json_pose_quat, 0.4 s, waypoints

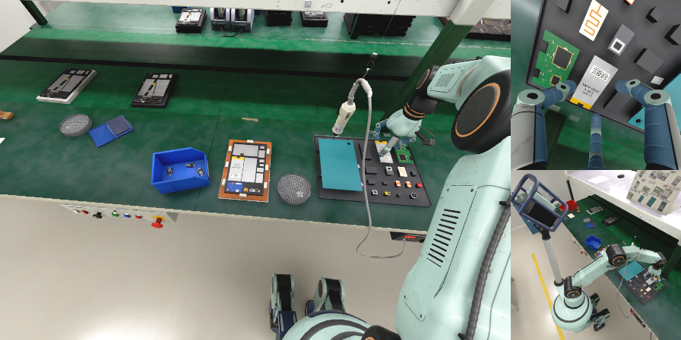R 557 -205 51, 1 0 -100, 0 100 0, 67, tips 0 -41 146, 36 21 147, -36 21 146. Base. Head 5 58. Camera 50 216 636, 53 5 -85, 9 -100 0
{"arm": {"position": [0.557, -0.205, 0.051], "rotation": [0.003, 0.002, 1.000, 0.002], "gripper": 0.067, "thumb": [0.000, -0.041, 0.146], "index": [0.036, 0.021, 0.147], "middle": [-0.036, 0.021, 0.146]}, "base": [0.000, 0.000, 0.000], "head": [0.086, 1.012]}

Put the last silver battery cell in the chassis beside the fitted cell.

{"arm": {"position": [0.555, -0.205, 0.032], "gripper": 0.054, "thumb": [0.000, -0.037, 0.146], "index": [0.029, 0.017, 0.145], "middle": [-0.029, 0.017, 0.145]}}
